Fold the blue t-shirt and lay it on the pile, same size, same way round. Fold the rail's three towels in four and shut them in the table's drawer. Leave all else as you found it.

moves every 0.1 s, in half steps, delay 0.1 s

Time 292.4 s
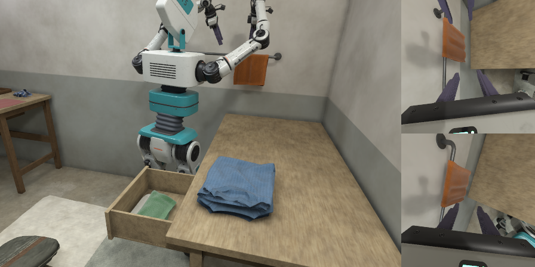C522 R581517691499591541495540409056e581508608 L533517694540585536495541409054e447499691

B500500550
L502500498 B500500547
B500500544
B500500540
B500500536
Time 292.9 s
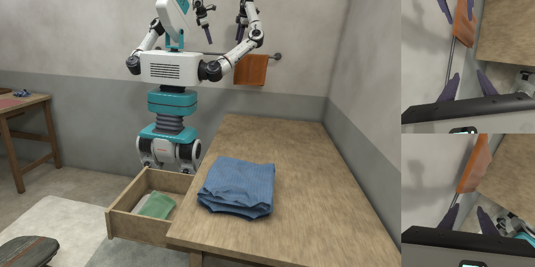C522 R562517714491591540513540409056e578508634 L514517707532585543513541410054e429499686

R502500498 B500500532
B500500529
B500500525
B500500521
B500500516
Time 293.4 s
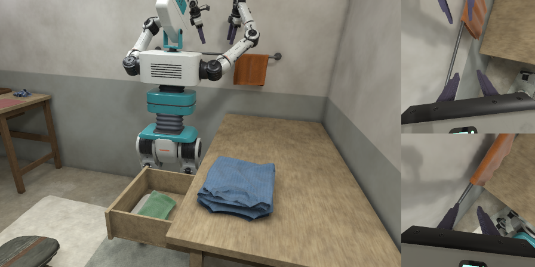C522 R551517723487591539522541411056e575508645 L504517712527585546522541411054e422499683

R502500498 L502500500500502500500 B500500512
B500500509
hold
B502500498
B507500487
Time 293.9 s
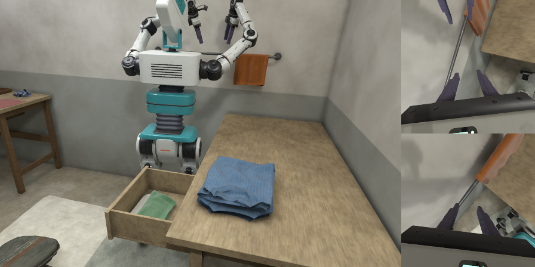C522 R547517726486591538525541412056e573508650 L501517713526585546524541412054e419499682

B514500473
B522499459
R504502502 L504502502 B528499448
L504500500 B533498439
R502500498500502500500 L502500498 B536498433
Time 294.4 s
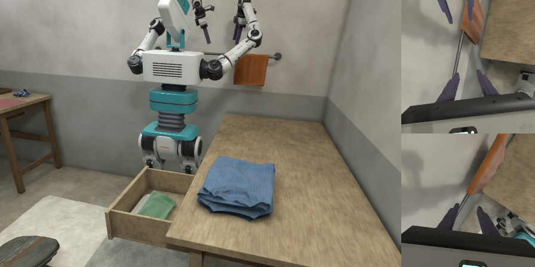C522 R565517723491591540512541409056e579508645 L517517717532585542511541409054e429499695

R502500498 B538497429
B538497428
L502500500 B537498429
B535498434
B531498442
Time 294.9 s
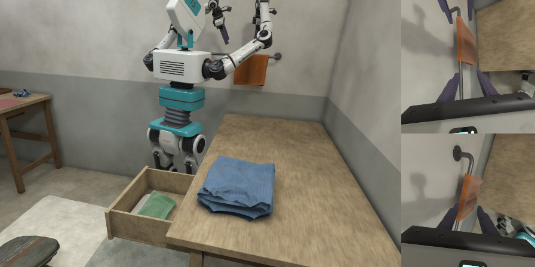C522 R598517710503591541486541410056e590508631 L551517717542585532486541410054e460499719

B525499453
B519499464
R496498500 L496498500 B512499477
R496498502
L496500502
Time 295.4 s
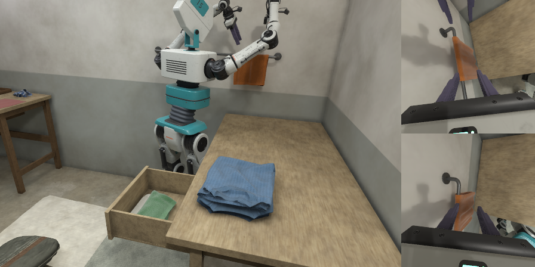C522 R614517700508591540473541413056e595508621 L568517714546585525474541413054e481499730

R496498502
R500500502500498500500
hold
hold
hold
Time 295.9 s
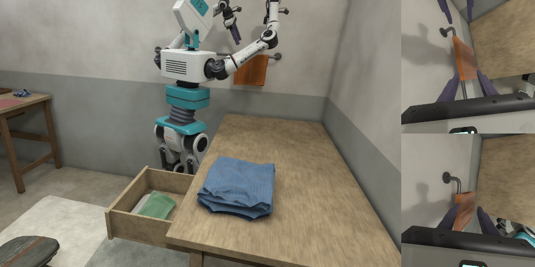C522 R614517701508591540475541412056e595508622 L567517714547585526474541412054e481499731

hold
R503508516496498502500 L503508514496498502500
R508516533492498502500 L508516529492496502500
R511524547490498501500 L512522541490496501500
R513526551492498502500 L511526545492498502500
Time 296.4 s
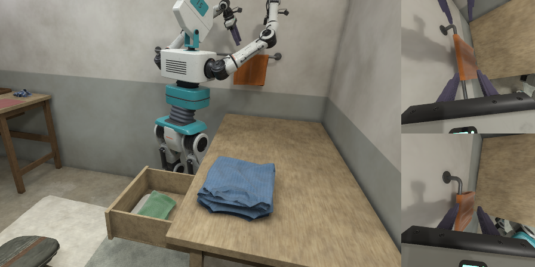C522 R615520707506593536475536410056e594507629 L569520719545586522476536410054e481501734

R513528551492496502500 L511528545492498502500
R513528549492496502500 L511528543492496504500
R511530543492498502500 L510528539492496504500
R508530533492498502500 L508530529492496502500
R507528522 L505530520
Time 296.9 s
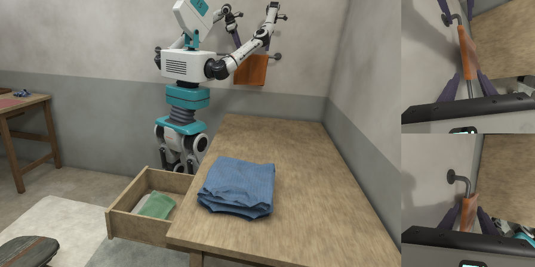C522 R618527718503596529477529407056e589507643 L571527730543589517477529407054e482506738

R505528516 L503530514
R503532510 L503532510
R502534508 L504532508
R502534506 L502532508
R502530508 L502532506
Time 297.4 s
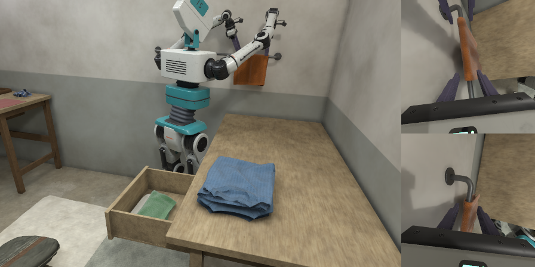C522 R619536722503596528478527407056e591511645 L572536733543589517478528407054e481511744

R502526506 L500528506
R502522504 L500522506
R500512502
hold
L500500498
